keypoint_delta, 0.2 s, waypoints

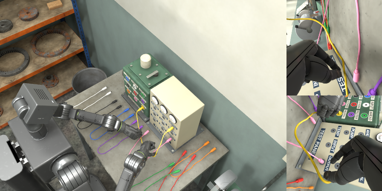R 42 1309 601, 72 67 16, -22 0 98, 9, tips 13 24 105, 13 55 105, 6 37 62, -8 34 55, -18 34 49. L -33 1414 757, 65 60 47, -58 -1 81, 0, tips 12 -35 104, 14 -44 106, 5 -37 58, -8 -34 51, -18 -33 47. Base. Camera 1464, -1 81 59, 100 1 0

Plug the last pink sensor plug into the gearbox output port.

R500500500501500495499500504t500500500i500500500m500500499r500500500l500500499 L504511503t501494498i501506498m500500500r500499500l500499499 B500500500
